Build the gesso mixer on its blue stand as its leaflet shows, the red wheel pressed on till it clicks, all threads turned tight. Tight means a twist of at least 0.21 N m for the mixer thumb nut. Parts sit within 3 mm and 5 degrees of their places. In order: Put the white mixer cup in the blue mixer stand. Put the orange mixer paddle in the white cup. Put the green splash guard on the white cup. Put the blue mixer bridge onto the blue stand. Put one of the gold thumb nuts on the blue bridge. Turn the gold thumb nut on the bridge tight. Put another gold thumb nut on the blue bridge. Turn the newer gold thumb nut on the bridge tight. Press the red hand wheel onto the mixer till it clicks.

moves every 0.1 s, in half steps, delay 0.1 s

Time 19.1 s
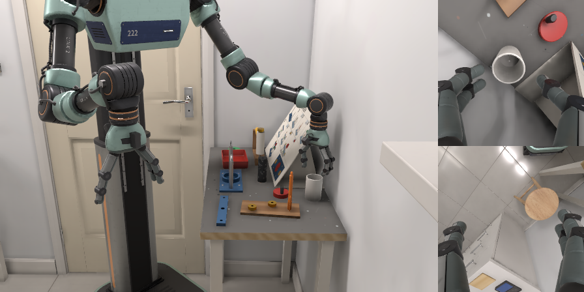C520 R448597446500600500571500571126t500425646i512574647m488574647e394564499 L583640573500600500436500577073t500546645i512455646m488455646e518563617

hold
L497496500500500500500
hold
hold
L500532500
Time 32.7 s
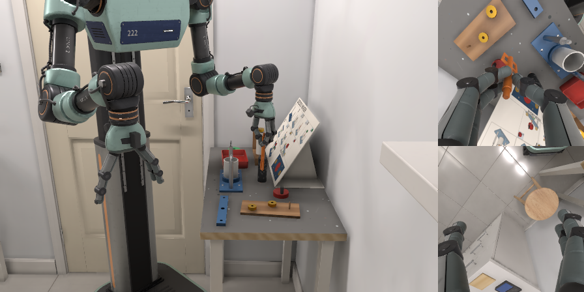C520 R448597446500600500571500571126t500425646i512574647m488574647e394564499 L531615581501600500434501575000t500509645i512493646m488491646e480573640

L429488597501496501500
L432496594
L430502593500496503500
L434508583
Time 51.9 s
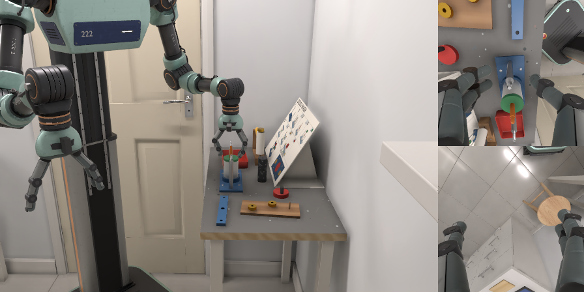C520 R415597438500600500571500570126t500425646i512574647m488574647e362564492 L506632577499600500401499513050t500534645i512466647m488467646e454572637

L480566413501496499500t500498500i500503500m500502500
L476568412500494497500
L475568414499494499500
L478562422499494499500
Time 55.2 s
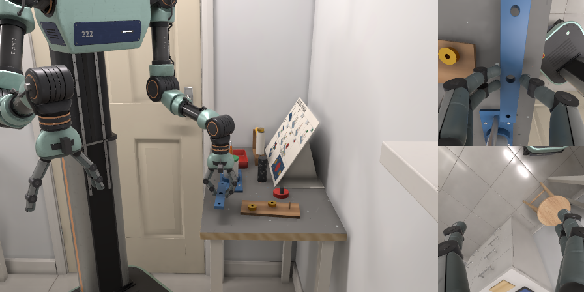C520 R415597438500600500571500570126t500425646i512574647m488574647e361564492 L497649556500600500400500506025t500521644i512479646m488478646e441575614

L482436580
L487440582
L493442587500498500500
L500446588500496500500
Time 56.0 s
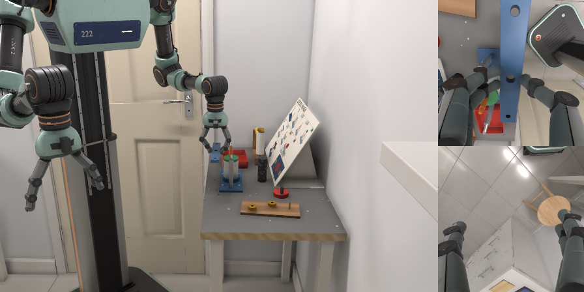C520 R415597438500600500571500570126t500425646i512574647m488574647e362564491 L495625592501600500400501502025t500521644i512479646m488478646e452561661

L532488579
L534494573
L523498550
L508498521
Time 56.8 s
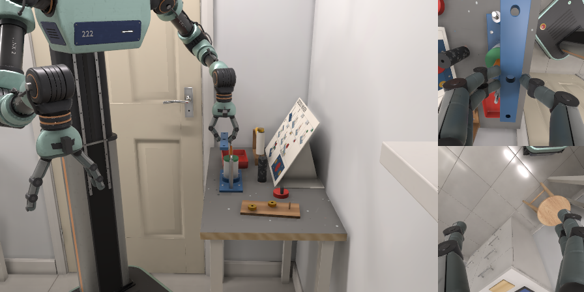C520 R415597438500600500571500570126t500425646i512574647m488574647e362564491 L502624609500600500400500501025t500521644i512479646m488478646e472538678

L511498499m500508497
L525500498503500500500
L531502498
L527506500503500500500
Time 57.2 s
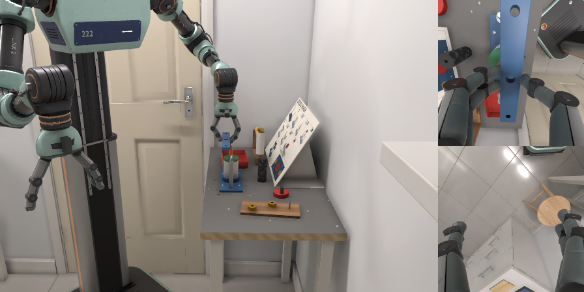C520 R415597438500600500571500570126t500425646i512574647m488574647e362564491 L505624609500600501400500501025t500521644i512479646m488479646e473541676

L516508500
L506508500
L500508500501500499500
L499510501
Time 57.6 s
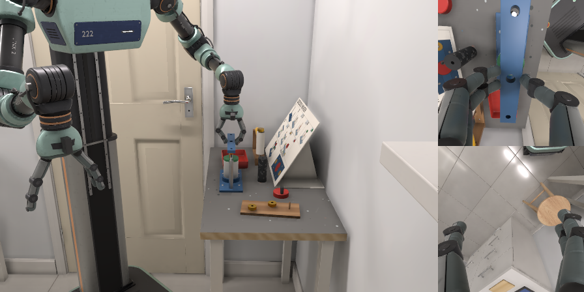C520 R415597438500600500571500570126t500425646i512574647m488574647e362564491 L509626609500600502400500501025t500521644i512479646m488479646e471544673

L497512500
L497514500
L499518501
L499524501
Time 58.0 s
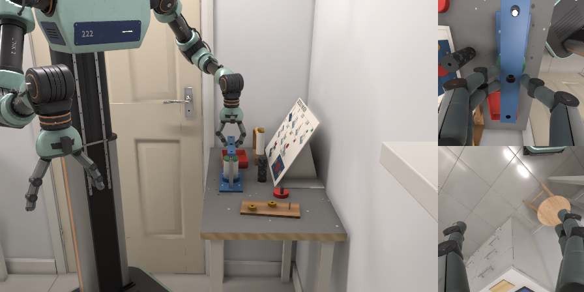C520 R415597438500600500571500570126t500425646i512574647m488574647e362564491 L509630609500600503400500501025t500521644i512479646m488479646e468548671

L499524501
L497520500
L497514500
hold
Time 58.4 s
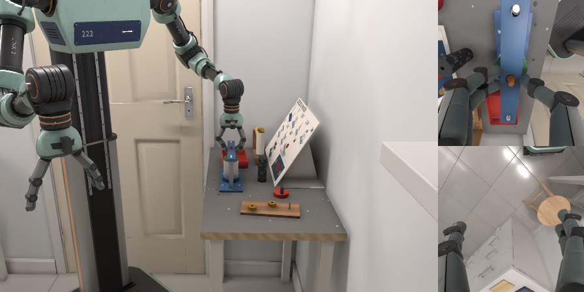C520 R415597438500600500571500570126t500425646i512574647m488574647e362564491 L509635609500600503400500501025t500521644i512479646m488479646e465552669

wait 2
Lt500493498i500506498m500505498
Lt500498500i500501500m500501500
Lt500501500i500499500m500499500
Lt500502500i500498500m500498500
L499500501t500504500i500496500m500497500
Lt500505500i500495500m500495500
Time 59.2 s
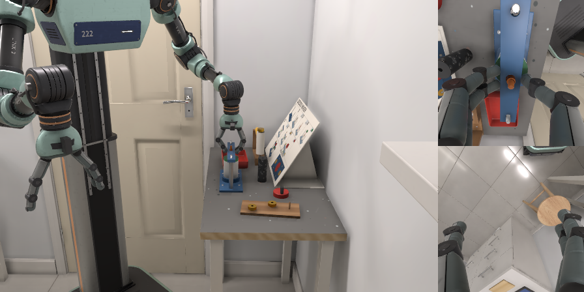C520 R415597438500600500571500570126t500425646i512574647m488574647e362564491 L509635609500600503400500501029t500523645i512477646m488477646e464552669

Lt500506500i500495500
hold
Lm500498500
hold
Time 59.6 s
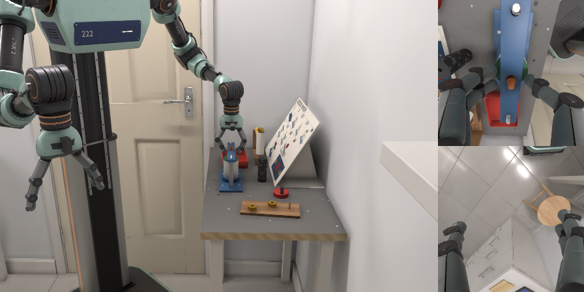C520 R415597438500600500571500570126t500425646i512574647m488574647e362564491 L509636609500600503400500501040t500529645i512472646m488472646e464552669

hold
hold
L499464501t500501500
L501432496
L505426470500496500500
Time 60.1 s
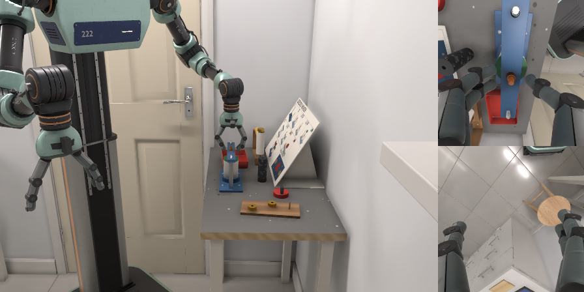C520 R415597438500600500571500570126t500425646i512574647m488574647e362564491 L509628608501600502400501501041t500530645i512472646m488471646e469547672

L509444439499490501500
L514468411499486499500
L518496401500486500500
L518522398500486500500
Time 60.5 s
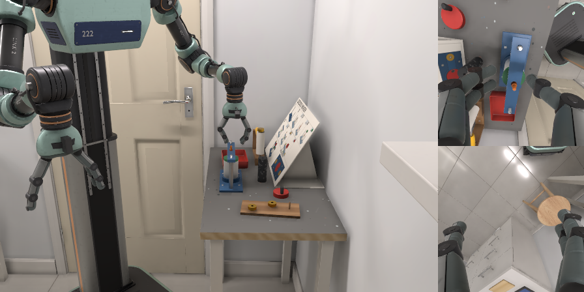C520 R415597438500600500571500570126t500425646i512574647m488574647e362564491 L512622592500600502400500492042t500530645i512472646m488471646e467561656

L517538405500486500500
L516552410499486499500
L517560414499486499500
L521562419499486499500
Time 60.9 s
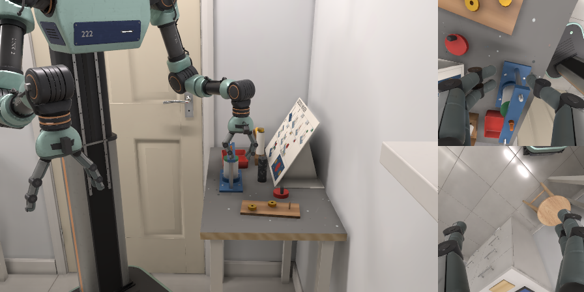C520 R415597438500600500571500570126t500425646i512574647m488574647e362564492 L517634570499600501402500481042t500530645i512472646m488471646e462572628

L522562421499486499500
L522566421499486499500
L521564422499486499500
L521556431497488497500
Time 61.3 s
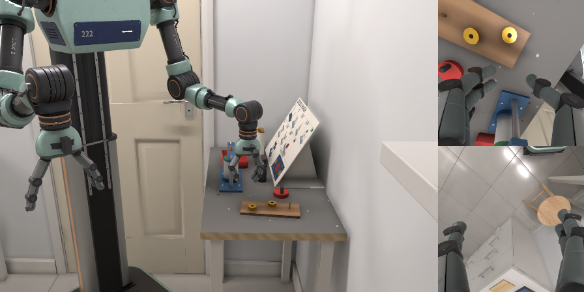C520 R415597438500600500571500570126t500425646i512574647m488574647e361564492 L522646555499600501404499472042t500530645i512472646m488471646e465572608

L519548439497490497500
L511528467499494499500
hold
L497498503
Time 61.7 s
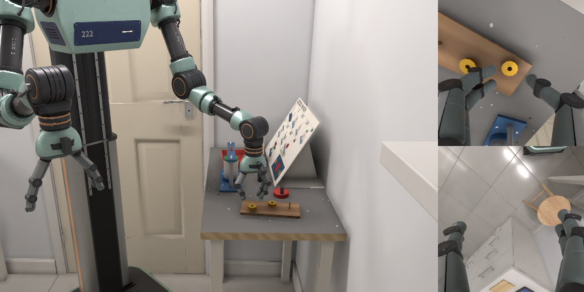C520 R415597438500600500571500570126t500425646i512574647m488574647e361564492 L525653546500600500405500468042t500530645i512472646m488471646e470569598

hold
hold
hold
L501526501500498500500
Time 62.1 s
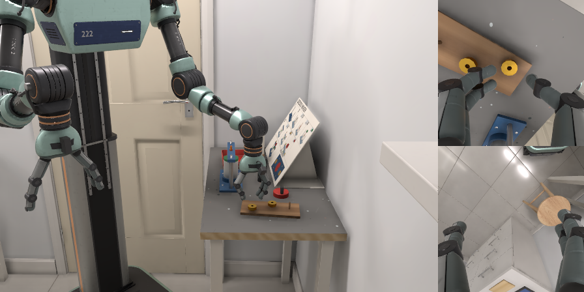C520 R415597438500600500571500570126t500425646i512574647m488574647e361564492 L524654546500600500405500468042t500530645i512472646m488471646e469569598

L501548501t500497500i500504500m500503500
L499548501m500504500
L499532501t500496500i500504500
L499518501t500499500i500499500m500499500
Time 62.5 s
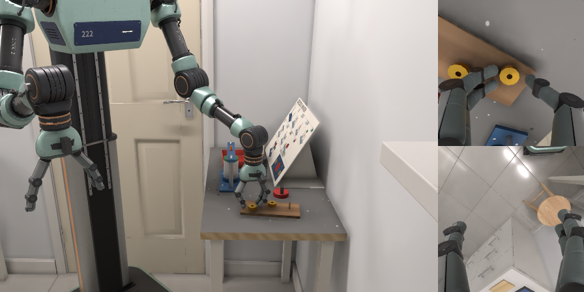C520 R415597438500600500571500570126t500425646i512574647m488574647e361564492 L525663546500600500406500467036t500528645i512475646m488474646e473567594

Lt500497500i500502500m500502500
Lt500498501i500501501
Lt500498500i500503500
Lt500493499i500506499m500506499
Lt500488496i500511497m500510498
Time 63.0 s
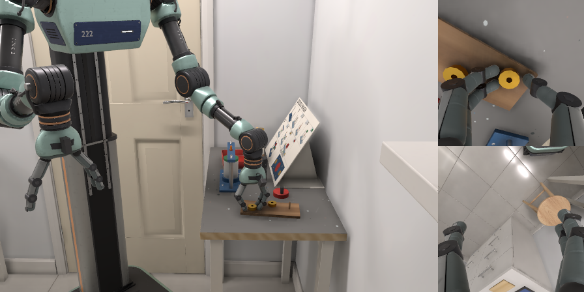C520 R415597438500600500571500570126t500425646i512574647m488574647e361564492 L524663546500600500406500467031t500525645i512476647m488476646e473566594

Lt500487496i500511497m500511497
Lt500489497i500510498m500509498
Lt500490497i500510497
Lt500492498i500509498m500506499
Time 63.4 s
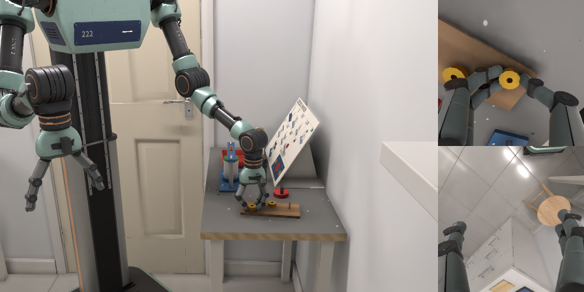C520 R415597438500600500571500570126t500425646i512574647m488574647e361564492 L524664546500600500406500467020t500519644i512481646m488482645e473566594

Lt500494498i500507498m500504499
hold
hold
L499468507
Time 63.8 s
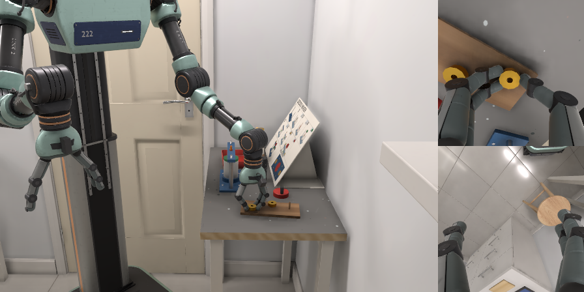C520 R415597438500600500571500570126t500425646i512574647m488574647e361564492 L524663546500600500406500467021t500520644i512481646m488482646e473566594

L498438514
L492422533t500492498i500508498m500505499
L488420550500498500500t500491497i500509497m500507498
L487420563t500489497i500510497m500508498
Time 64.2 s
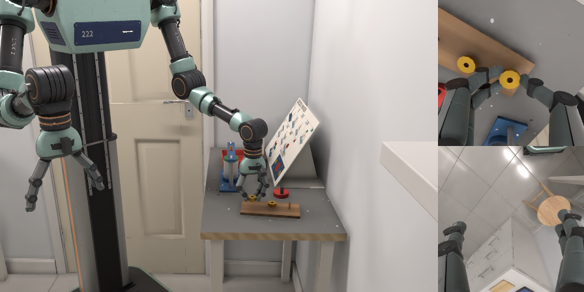C520 R415597438500600500571500570126t500425646i512574647m488574647e361564492 L524651550500600500406500467021t500520644i512481646m488482646e466571605

L486422567t500488496i500511497
L486426570501498501500
L487430572i500512496m500509497
L488430574
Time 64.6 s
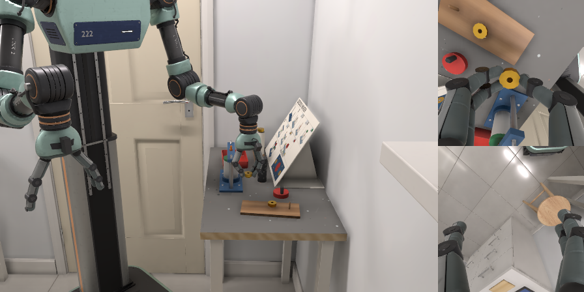C520 R415597438500600500571500570126t500425646i512574647m488574647e361564491 L521635564501600500406501465020t500519645i512481646m488483646e464573622

L486432573501498501500
L487436566
L489448557
L494468534
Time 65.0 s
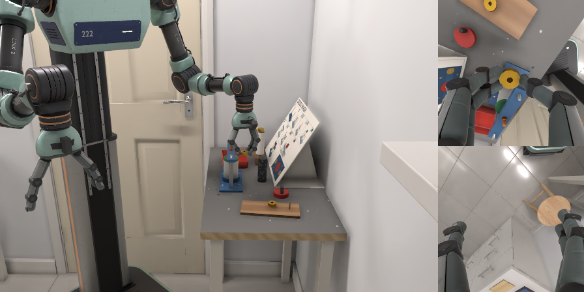C520 R415597438500600500571500570126t500425646i512574647m488574647e361564491 L518622578501600500406501465020t500519645i512481646m488483646e467568641

hold
Lt500490497i500510497m500507498
Lt500492498i500508498m500505499
hold
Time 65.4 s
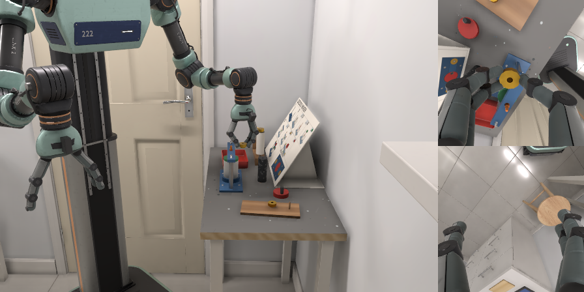C520 R415597438500600500571500570126t500425646i512574647m488574647e362564491 L518619581500600500407500464020t500519645i512481646m488483646e468567643

Lt500492497
B500500504
B500500517
B499499534
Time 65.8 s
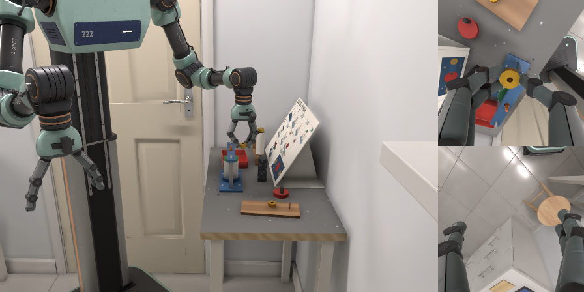C520 R416597439500600500571500571126t500425646i512574647m488574647e363564491 L518619582500600501407500464021t500519645i512481647m488482646e467567644

B499499550
B499499560
B499500566
B498500563
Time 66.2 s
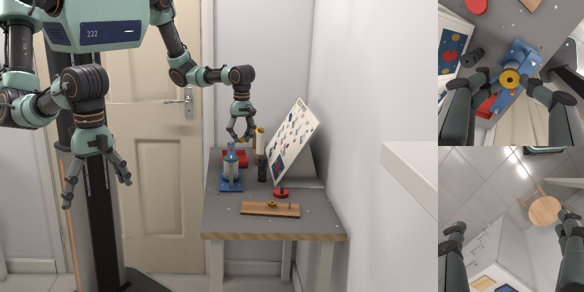C520 R438597444500600500559500581126t500425646i512574647m488574647e379564488 L517619601500600501413500450021t500519645i512481647m488482646e456567656

B499500556
B499499544
B499499527
hold
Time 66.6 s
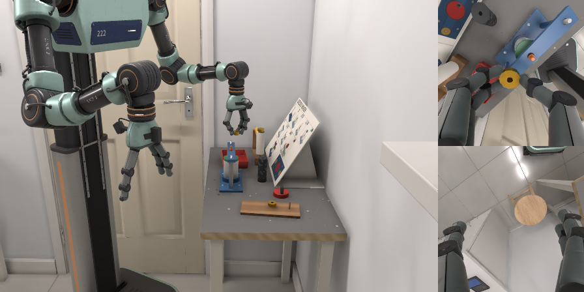C520 R458597454500600500546500589126t500425646i512574647m488574647e392564488 L513619621500600500422500438021t500519645i512481647m488482646e446567664

hold
hold
hold
hold
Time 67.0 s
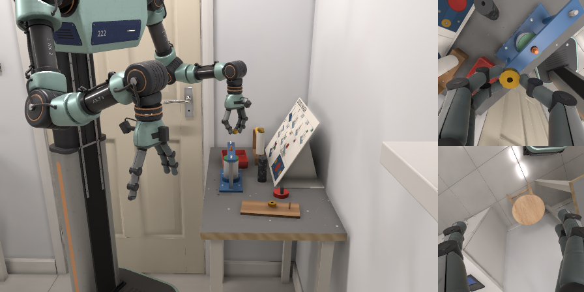C520 R459597454500600500545500589126t500425646i512574647m488574647e392564488 L512619621500600501422500437021t500519645i512481647m488482646e445567664

hold
hold
hold
L487504517
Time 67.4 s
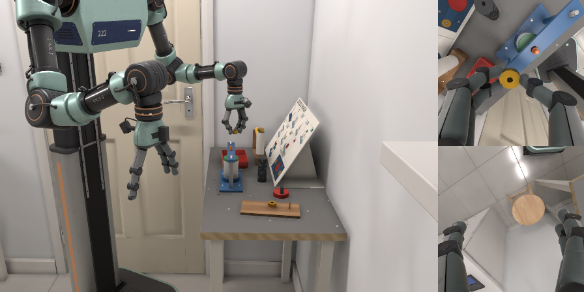C520 R459597454500600500545500589126t500425646i512574647m488574647e392564488 L512619621500600500422500437021t500519645i512481647m488482646e446567664

L479508535
L473512546
L476510542
L485506525
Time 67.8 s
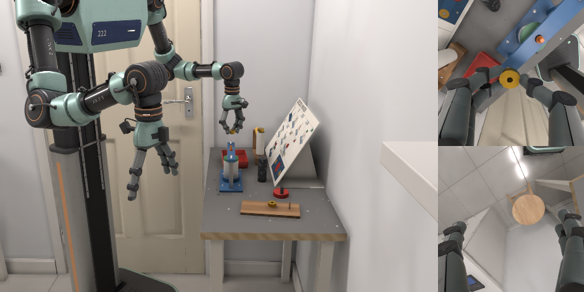C520 R459597454500600500545500589126t500425646i512574647m488574647e392564487 L508622628500600501422500437021t500519645i512481647m488482646e443562675

L493502508
hold
hold
L503506494
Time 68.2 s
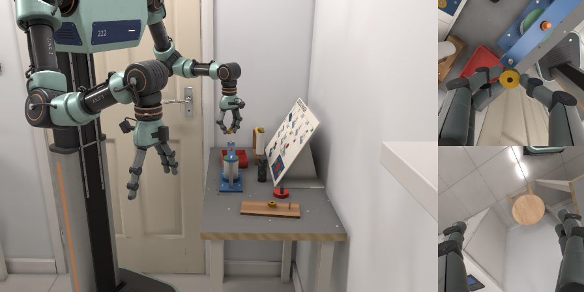C520 R459597454500600500545500589126t500425646i512574647m488574647e392564488 L507622630500600501422500437021t500519645i512481647m488482646e442561677

L506516490
L507520492
L503520494
L501518497
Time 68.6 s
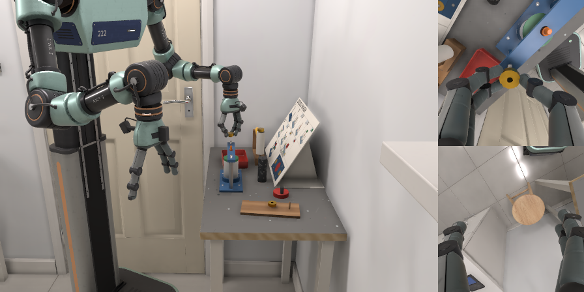C520 R459597454500600500545500589126t500425646i512574647m488574647e392564488 L508626629500600501422500437021t500519645i512481647m488482646e442564671

L499514498499500498500
L498510501
L498510501
L498510501
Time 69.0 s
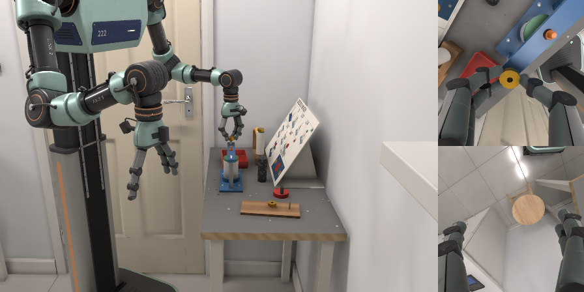C520 R459597454500600500545500589126t500425646i512574647m488574647e392564488 L509630628500600500422500437021t500519645i512481647m488482646e441565670

L498510501
hold
hold
hold
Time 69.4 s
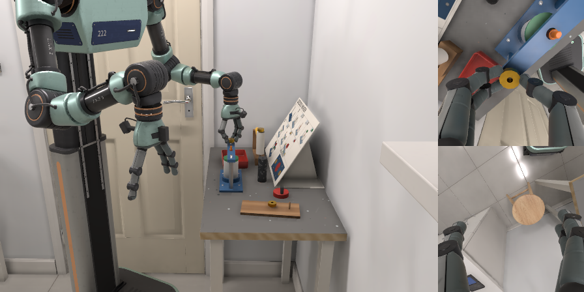C520 R459597454500600500545500589126t500425646i512574647m488574647e392564488 L509631628500600500422500437021t500519645i512481647m488482646e441565669

L498498501500542500500
L498498501500584500500
L498500501500602500500
L498500501500606500500
